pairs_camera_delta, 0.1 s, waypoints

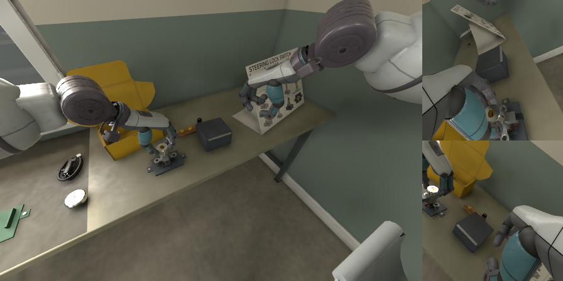R 144 -88 481, 0 70 71, -66 -53 52, 13, tips 24 35 133, 26 82 135, 9 54 92. L -172 24 524, -1 70 72, -71 50 -50, 29, tips 22 -33 153, 34 -83 154, 9 -82 154. Base. Camera 481, 0 -70 -71

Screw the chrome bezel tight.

R: position x=-1 y=-1 z=-1 thumb thumb_x=+0 thumb_y=-1 thumb_z=+0 index index_x=+0 index_y=+0 index_z=+0 middle middle_x=+0 middle_y=+0 middle_z=+0 | L: position x=-1 y=-1 z=+0 rotation rx=-0.1 ry=+16.9 rz=+16.4 grip=-15 thumb thumb_x=+0 thumb_y=-15 thumb_z=-4 index index_x=-1 index_y=+7 index_z=-2 middle middle_x=+0 middle_y=+7 middle_z=-3 | base forward=+0 left=+0 turn_left=+0.0
